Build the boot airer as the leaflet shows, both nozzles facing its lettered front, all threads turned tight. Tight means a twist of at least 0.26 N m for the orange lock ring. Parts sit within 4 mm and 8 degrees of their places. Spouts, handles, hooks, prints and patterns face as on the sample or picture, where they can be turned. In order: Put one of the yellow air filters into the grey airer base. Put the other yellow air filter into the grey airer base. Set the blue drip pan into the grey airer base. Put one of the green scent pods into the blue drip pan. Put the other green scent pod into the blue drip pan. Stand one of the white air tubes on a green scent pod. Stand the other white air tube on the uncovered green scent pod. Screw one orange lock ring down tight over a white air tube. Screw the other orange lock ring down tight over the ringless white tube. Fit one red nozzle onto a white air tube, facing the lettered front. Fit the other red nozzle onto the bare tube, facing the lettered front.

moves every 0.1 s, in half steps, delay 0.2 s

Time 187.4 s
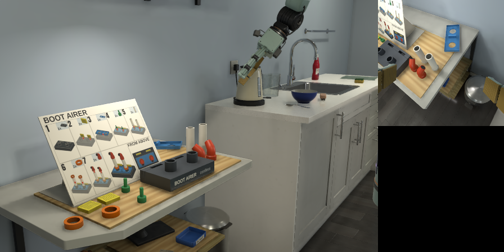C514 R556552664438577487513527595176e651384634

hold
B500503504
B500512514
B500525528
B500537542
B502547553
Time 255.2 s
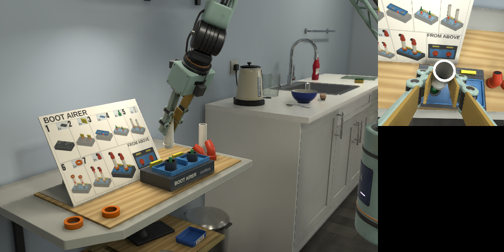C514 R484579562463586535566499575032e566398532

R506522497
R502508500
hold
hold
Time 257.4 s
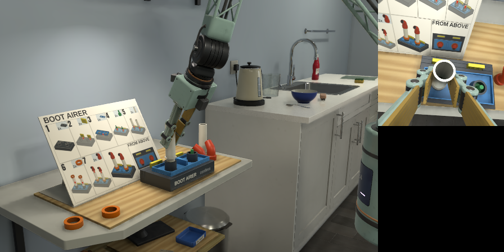C514 R485587559463586534565498576032e559404530

R500510500
R500512500
R500512500
R500510500
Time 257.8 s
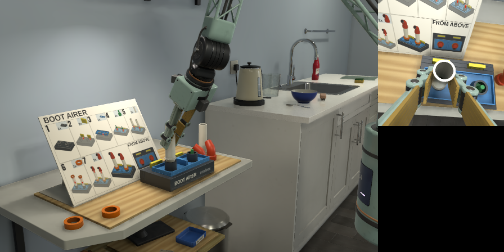C514 R485589559462586534565499576032e558405530

R500508500
R500504500
hold
hold
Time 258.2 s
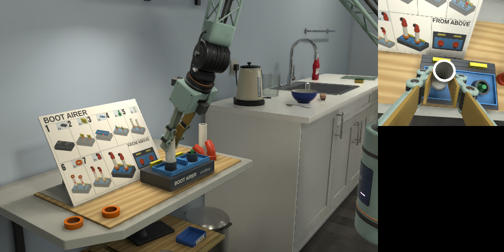C514 R485591559462586534565499576032e557407530

R500500500
hold
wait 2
R500500500500500500517
hold
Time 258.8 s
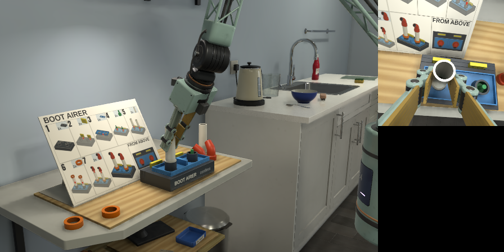C514 R485591559462586534565499576032e557407530

hold
hold
hold
hold
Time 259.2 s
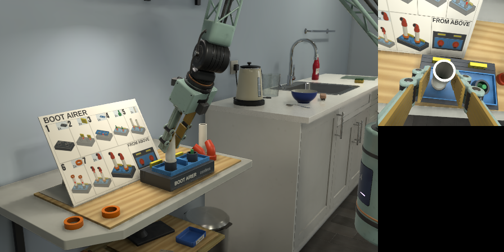C514 R485591559462586534565499576049e557407530

R504480496
R509454491
R517428486
R519416488
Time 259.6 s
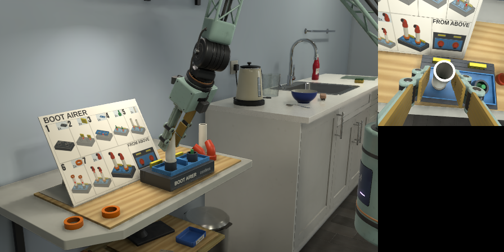C514 R485588559462586534565499576049e558405530

R526410502
R532416523500502498500
R537444559500508498500
R542472585500514500507
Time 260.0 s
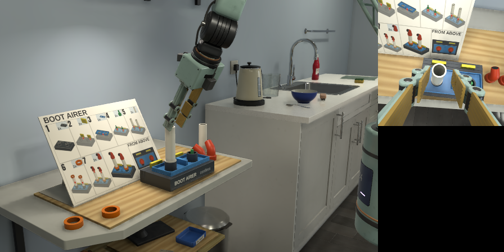C514 R490569558462586534565499576049e574393528

R541494601500518500500
R541504603500520500511
R537512603500520498500
R537518601502520498500
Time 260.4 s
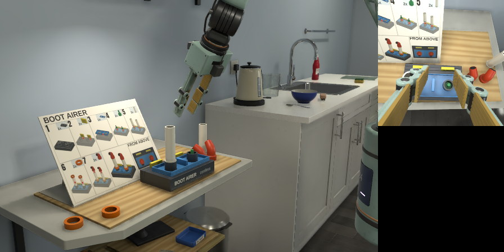C514 R499563576465586536572500570059e585387537

R535522601502520500500
R535526601504520500500
R535530601504522500500
R531532598502522500500
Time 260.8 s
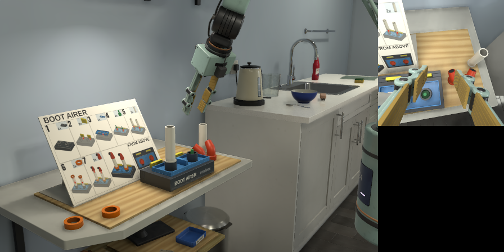C514 R507567598470587539581501559060e584388548

R529536598502520500500
R529540596502518500500
R526546588504516500500
R521548578504514500500
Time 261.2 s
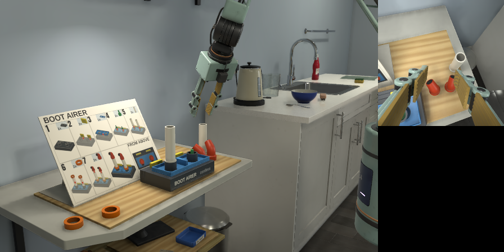C514 R514574619476587543589501547060e581393562

R511544555
R505536534502504500500
R501520514
R500508504
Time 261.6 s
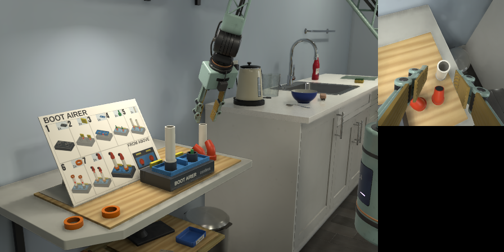C514 R518584634480587545592501540060e575401574

hold
hold
R498512502502500500492
R497526506
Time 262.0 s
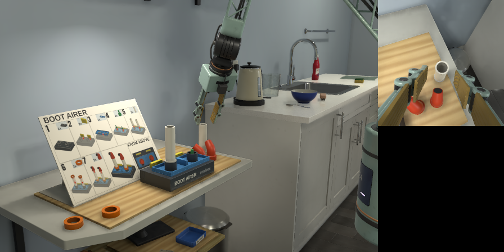C514 R518586635480587546592501539060e573403576

R495546511
R495558514500502500500
R493564517
R493564517
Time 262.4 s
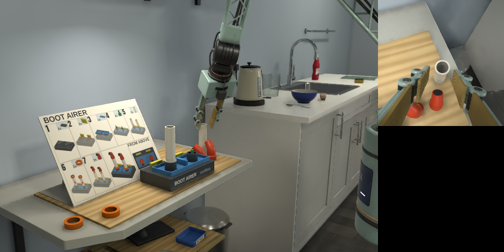C514 R517593637481587546592500539052e569407579

R495560514
R493558515502500500500
R495546512
R499534506
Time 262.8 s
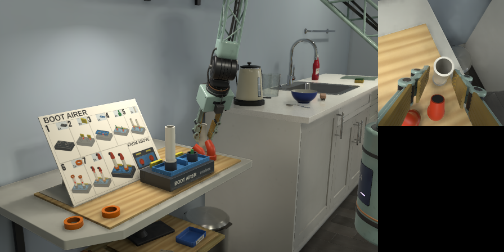C514 R516607640481587546593500538052e559418586

R500520504
R498514504
hold
hold
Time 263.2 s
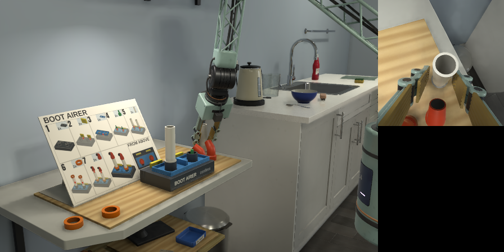C514 R515614642481586547593499538052e554426589

hold
R500500500500500500476
hold
hold
hold
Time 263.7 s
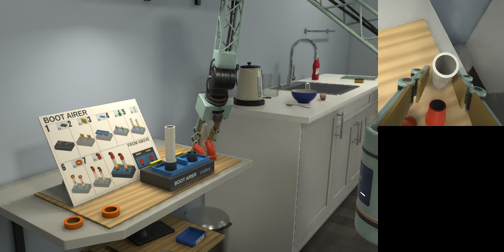C514 R515614642481586547592499538052e554426589

hold
hold
R500500500500500500493
R500500500500500500504
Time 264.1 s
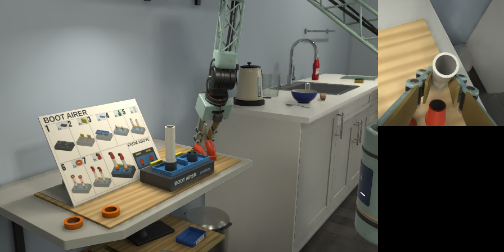C514 R515614642481586547592499538033e554426589

hold
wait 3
R498478498
R496454496
R489432485500498500500
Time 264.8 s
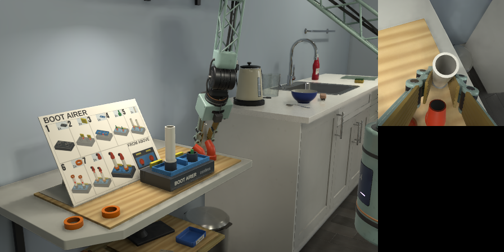C514 R515614642481586547592499538033e554426589

R477424472498496500500
R468422457500492498500
R463424445500490498500
R462432437500488500500
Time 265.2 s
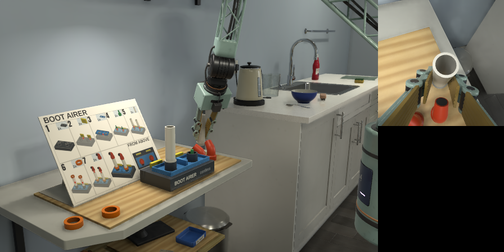C514 R513601639480586547592500540033e561416583

R464434431498486500500
R467440423498486502500
R474448418498486500500
R480456411498486500500
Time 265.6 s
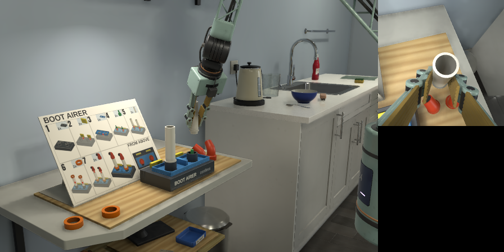C514 R505585625477586545588499547033e568404569

R488466407498488500500
R495480402498486500500
R503494401498486500500
R512522411498486500500
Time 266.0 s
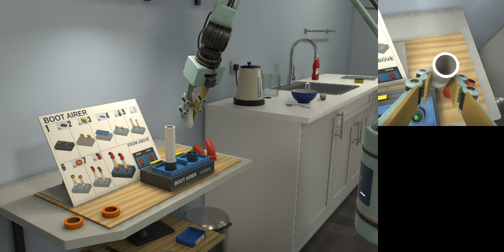C514 R500576606472586542583499556033e573396555

R517546422498488500500
R515562444496490500500
R513566467496492498500
R509558485
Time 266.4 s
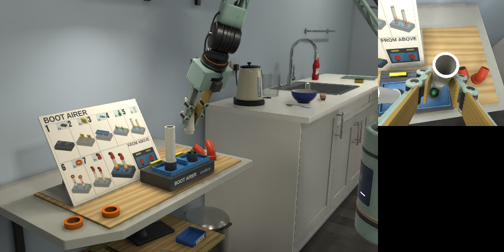C514 R502579586468586540577500563033e571396545

R503542494
R502522498
hold
hold
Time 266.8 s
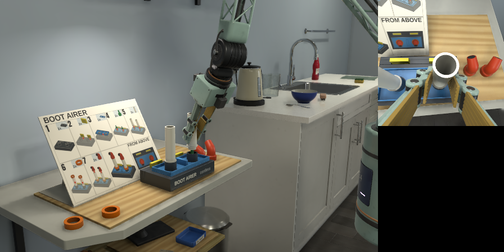C514 R504591582467587538575500566033e562403545

hold
hold
R500500502502500500500
R500502502
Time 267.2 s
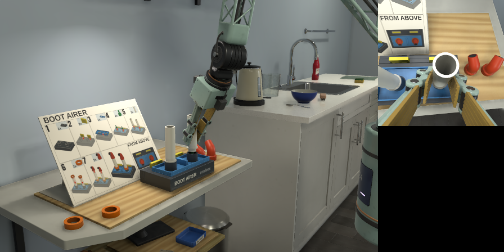C514 R504592582467587537575500566033e561404545

R500508500
R500510500
R500512500
R500512500
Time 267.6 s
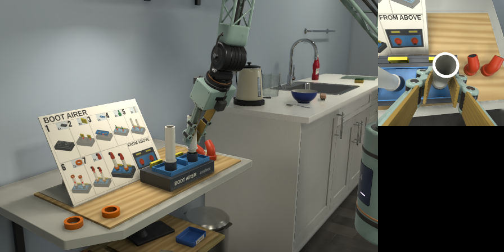C514 R504593582467586538575500566033e560405545

R500510500
R500510500
R500510500
R500510500
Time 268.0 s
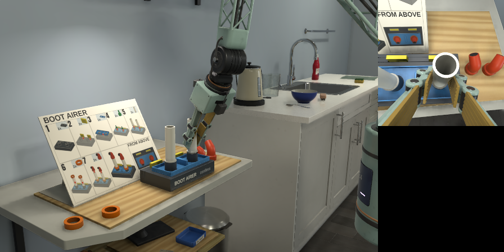C514 R504595582467586538575499566033e558407545

R500506500
hold
hold
R500500500
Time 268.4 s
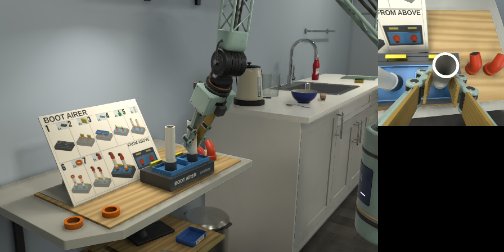C514 R504597582467586538575499566033e556408546

hold
hold
hold
R500500500500500500517
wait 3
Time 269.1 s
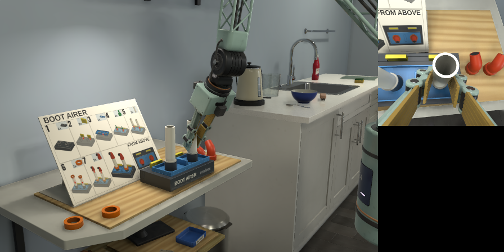C514 R504597582467586538575500566034e556408546

hold
hold
R504478496
R509454489
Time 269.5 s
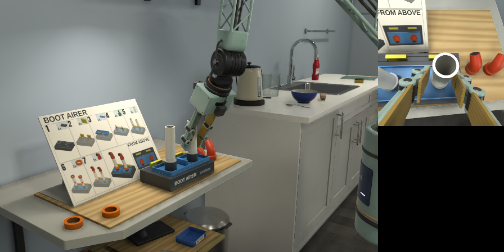C514 R504597582467586538575500566050e556408546

R515426485
R516412482
R518404476
R513406469
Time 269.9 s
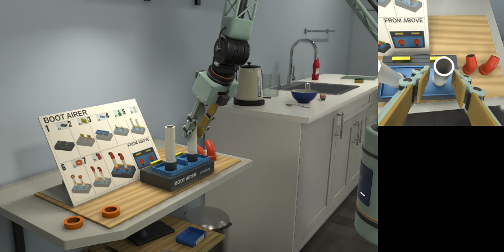C514 R506585579467586538575500566050e565401543

R497432448500500498500
R483458425498498496500
R470484412495496492500
R464500415491496491500
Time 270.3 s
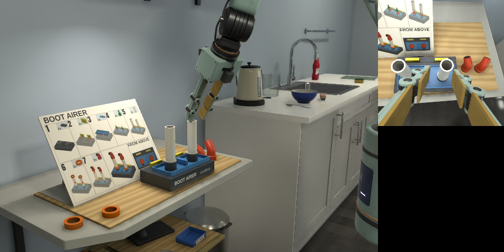C514 R507567570467587537575500566050e583387536

R456512416489496489500
R450516418489494489526
R446522418487494489500
R443528421487494489500
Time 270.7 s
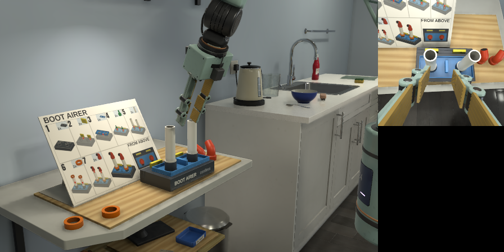C514 R499567552472590532573498568050e582388527

R439534421487492489500
R435536424485492491500
R431538426485494491500
R429542428485494489500
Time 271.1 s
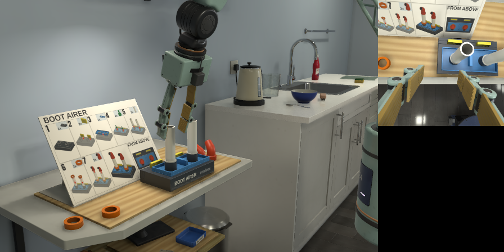C514 R487573535480595524570497571076e572394520

R428548432485492489500
R426552436485492491500
R424554439485494491500
R423558443485494491500
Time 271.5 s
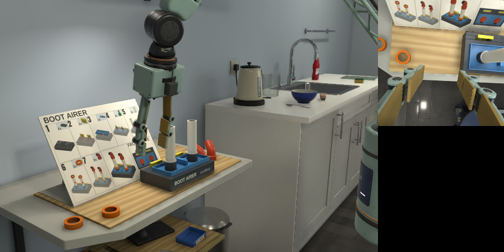C514 R471581520488598515567497575076e558406516

R423564449485494491500
R426568455485494491500
R434572462488494495500
R445574471490496499500
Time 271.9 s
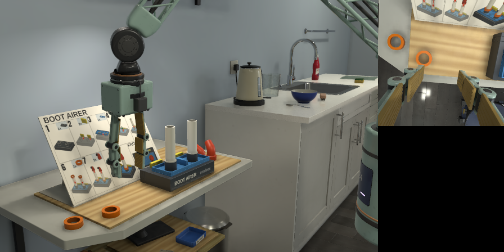C514 R455594507497600506563497577076e542423513

R464566483494498501500
R481552494
R494530497
hold
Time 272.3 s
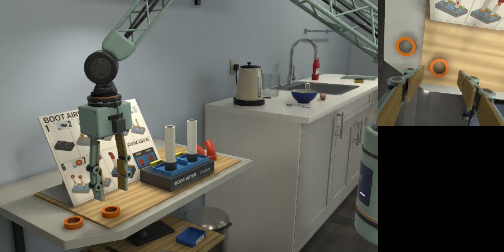C514 R445608502502600501561498579076e529440511

R500502502
hold
hold
hold
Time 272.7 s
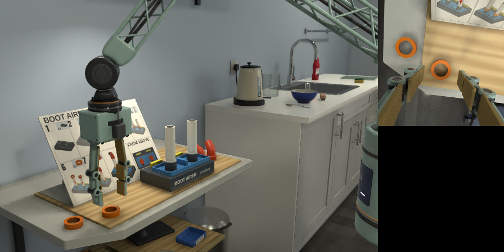C514 R444610502500600501561499579076e527442511

R500510500498500500492
R500520500
R498534500
R498542500
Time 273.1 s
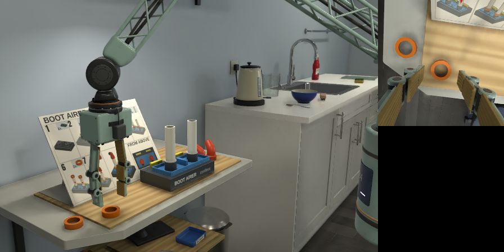C514 R444611502500600500561500579076e527443511

R498538500
R500524500
R500514500
R500512500
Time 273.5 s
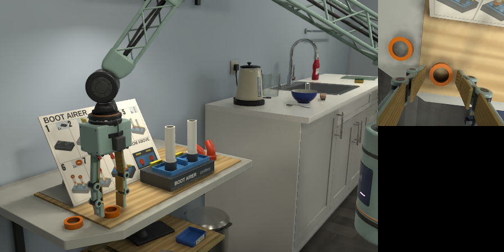C514 R444619502500600500561500579068e524448511

R500506500
hold
R500500500500500500474
hold
hold
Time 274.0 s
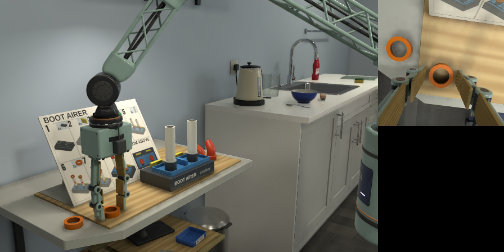C514 R444621502500600500561500579068e523449511

hold
hold
hold
hold
